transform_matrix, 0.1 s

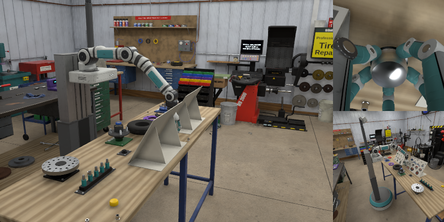R 737 -26 29, 1 1 -100, 62 79 1, 43, tips 0 -29 146, 29 -10 146, 18 25 146, -17 23 146, -27 -9 146. Base. Camera 1415 -1658 670, -39 88 -27, 91 40 1
matrix: -0.787 0.616 0.007 0.737 0.616 0.787 0.006 -0.026 -0.002 0.009 -1.000 0.029; gripper: 0.043; thumb: 0.000 -0.029 0.146; index: 0.029 -0.010 0.146; middle: 0.018 0.025 0.146; ring: -0.017 0.023 0.146; little: -0.027 -0.009 0.146
base: 0.000 0.000 0.000

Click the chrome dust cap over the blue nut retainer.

matrix: -0.837 0.543 0.066 0.730 0.545 0.839 -0.001 -0.026 -0.056 0.035 -0.998 0.041; gripper: 0.029; thumb: 0.000 -0.014 0.139; index: 0.007 -0.002 0.135; middle: 0.004 0.006 0.135; ring: -0.003 0.005 0.135; little: -0.004 -0.001 0.134
